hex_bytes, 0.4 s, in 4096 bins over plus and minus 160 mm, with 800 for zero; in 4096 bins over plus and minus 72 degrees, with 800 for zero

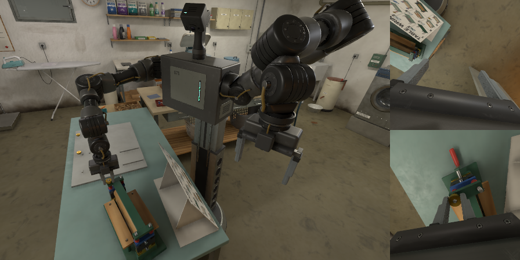R -362 662 618, 0 100 0, 90 0 44, 24. L 177 312 352, 0 100 0, 79 0 -61, 110. Base. Camera 1668, 2 52 85, 100 -5 0

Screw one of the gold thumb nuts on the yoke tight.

8027FF7FB80180097FE9B800800800800800800000800800800
